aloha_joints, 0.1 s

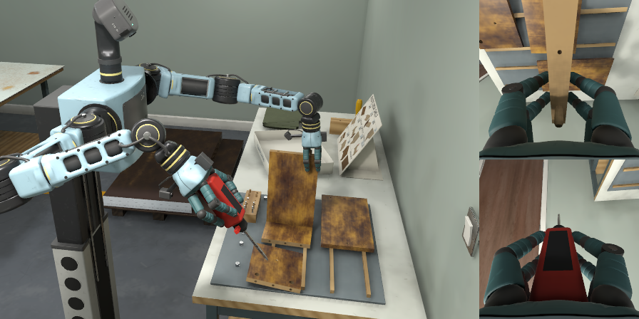R joints 92 107 -71 127 81 -65 -61, 462 -441 509, 74 -6 -67, 9 100 0, 35, tips 20 -26 129, 19 25 130, -19 25 130, -19 -25 130. L joints 78 26 -74 50 72 -85 -71, 646 238 285, 12 -1 -99, 6 100 0, 20, tips 18 19 131, 19 -18 131, -19 -18 131, -19 18 131. Torso joints 865. Base. Camera 596 -1281 1044, -12 89 -44, 99 14 1
[1.357, 0.452, -1.283, 0.873, 1.262, -1.476, -1.243, 0.18, 0.018, 0.019, 0.131, 0.019, -0.018, 0.131, -0.019, -0.018, 0.131, -0.019, 0.018, 0.131, 1.611, 1.859, -1.232, 2.209, 1.411, -1.126, -1.071, 0.31, 0.020, -0.026, 0.129, 0.019, 0.025, 0.130, -0.019, 0.025, 0.130, -0.019, -0.025, 0.130, 0.865, 0.000, 0.000, 0.000]

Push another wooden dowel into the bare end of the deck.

[1.329, 0.432, -1.286, 0.834, 1.257, -1.450, -1.259, 0.18, 0.018, 0.018, 0.131, 0.019, -0.018, 0.131, -0.019, -0.018, 0.131, -0.019, 0.018, 0.131, 1.612, 1.860, -1.230, 2.211, 1.414, -1.129, -1.071, 0.18, 0.019, 0.004, 0.116, 0.018, -0.021, 0.100, -0.020, -0.020, 0.103, -0.020, 0.020, 0.102, 0.866, 0.000, 0.000, 0.000]
